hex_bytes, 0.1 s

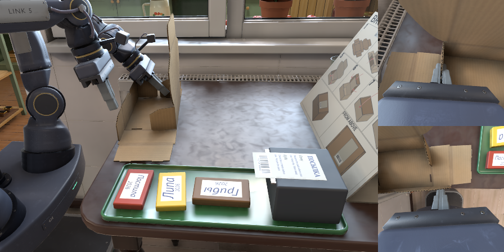R -194 316 691, 25 97 0, -2 0 -100, 0. L -88 383 932, 66 75 -2, -2 0 -100, 3. Base. Camera 410, -1 48 88, 100 3 0

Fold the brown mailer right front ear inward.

7C480C8ED7F97F17FFFFF800800800800800800FFF800800800
